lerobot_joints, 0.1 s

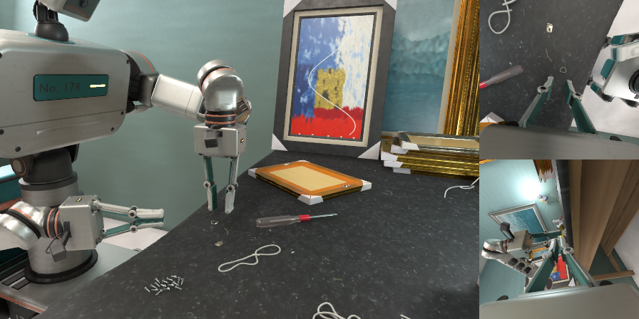R joints -21 11 -23 139 -162 16 -120, 447 -75 823, 86 50 0, 0 0 -100, 5. L joints 88 11 -68 93 129 -141 43, 554 22 837, -1 0 -100, -100 -3 1, 28. Torso joints 178. Camera 844 -580 1123, -36 89 -26, 93 38 1
{"right_j1.pos": -21.4, "right_j2.pos": 10.8, "right_j3.pos": -23.3, "right_j4.pos": 139.1, "right_j5.pos": -162.4, "right_j6.pos": 15.9, "right_j7.pos": -120.2, "right_grip.pos": 4, "left_j1.pos": 87.7, "left_j2.pos": 10.5, "left_j3.pos": -68.1, "left_j4.pos": 93.1, "left_j5.pos": 128.7, "left_j6.pos": -140.6, "left_j7.pos": 43.1, "left_grip.pos": 19, "t1.pos": 178.2}

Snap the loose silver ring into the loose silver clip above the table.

{"right_j1.pos": -24.6, "right_j2.pos": 5.1, "right_j3.pos": -23.3, "right_j4.pos": 135.7, "right_j5.pos": -159.9, "right_j6.pos": 10.7, "right_j7.pos": -125.7, "right_grip.pos": 5, "left_j1.pos": 86.5, "left_j2.pos": 10.3, "left_j3.pos": -67.7, "left_j4.pos": 93.2, "left_j5.pos": 127.1, "left_j6.pos": -140.5, "left_j7.pos": 42.6, "left_grip.pos": 19, "t1.pos": 178.3}
